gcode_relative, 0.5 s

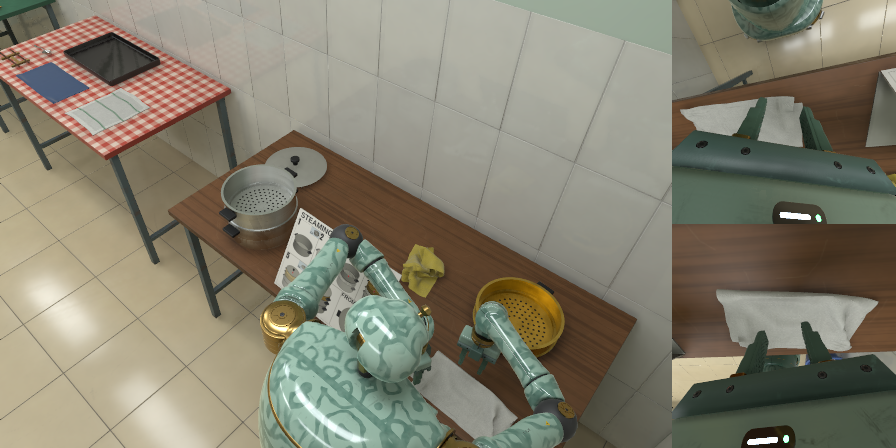R 473 -73 103, -15 1 -99, 19 -98 -4, 47. L 338 36 108, -4 -8 -100, 42 90 -9, 47. Base. Camera -326 -305 1462, 50 48 -72, 68 -73 -1

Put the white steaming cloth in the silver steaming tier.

T1 G91 G1 X22.6 Y89.6 Z-23.4 A-4.5 B1.9 C-13.5 S46.7
T2 G91 G1 X37.9 Y0.9 Z-24.0 A1.8 B-0.6 C30.0 S46.7
